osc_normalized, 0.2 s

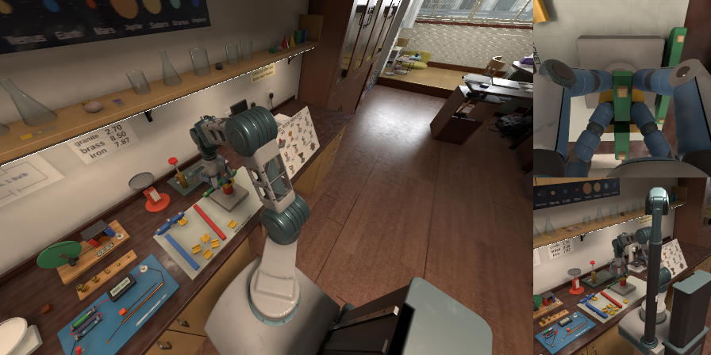R 538 -154 166, 2 -3 -100, 77 -64 4, 34, tips 0 -26 156, 27 0 157, 0 27 157, -27 0 156. Base. Camera -5 104 778, 47 -51 -72, -74 -68 0

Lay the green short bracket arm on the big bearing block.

[0.000, -0.001, 0.043, 0.000, 0.000, 0.000, 0.40, 0.000, -0.029, 0.003, 0.025, 0.000, 0.001, 0.000, 0.028, 0.001, -0.028, 0.000, 0.004, 0.000, 0.000, 0.000]
